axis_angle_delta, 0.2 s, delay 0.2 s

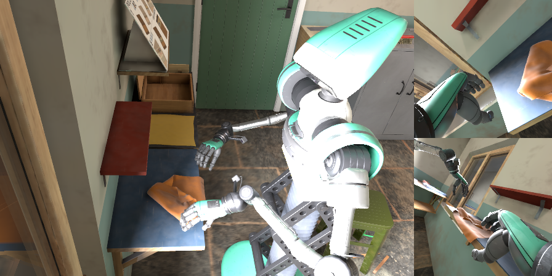R 345 -204 32, 33 65 -68, 46 52 72, 62, tips 15 8 124, 21 85 125, 4 86 125, -12 86 122, -28 88 109. L 415 161 103, 35 8 -94, -94 2 -35, 59, tips 15 -10 124, 21 -84 125, 4 -84 125, -13 -84 122, -27 -87 110. Base. Camera 488 904 1063, -9 -78 -62, -100 6 7

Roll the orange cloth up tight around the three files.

right position: 0.2 0.8 -1.5; rotation: 0.45 -0.83 -0.31 5.0; gripper: 6.2; thumb: 0.0 -0.1 0.0; index: 0.0 0.0 0.0; middle: 0.0 0.0 0.0; ring: 0.0 0.0 0.0; little: 0.0 0.0 0.0
left position: 0.0 0.0 0.0; gripper: 6.0; thumb: 0.0 0.0 0.0; index: 0.0 0.0 0.0; middle: 0.0 0.0 0.0; ring: 0.0 0.0 0.0; little: 0.0 0.1 0.0
base: 0.0 0.0 0.0
